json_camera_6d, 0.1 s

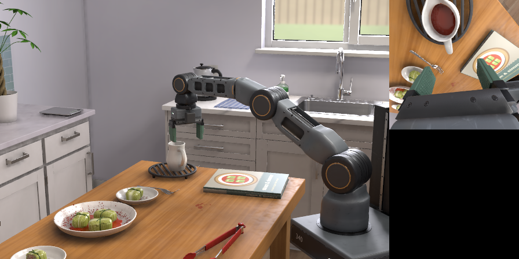R -29 24 2074, 1 97 24, 93 -10 36, 88. Camera 682, -1 -97 -24
{"arm": {"position": [-0.029, 0.024, 2.074], "rotation": [-0.371, -0.221, 0.902, 0.929, -0.096, 0.358], "gripper": 0.088}}

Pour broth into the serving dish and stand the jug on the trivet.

{"arm": {"position": [-0.019, 0.008, 2.061], "rotation": [-0.371, -0.219, 0.903, 0.929, -0.097, 0.358], "gripper": 0.094}}
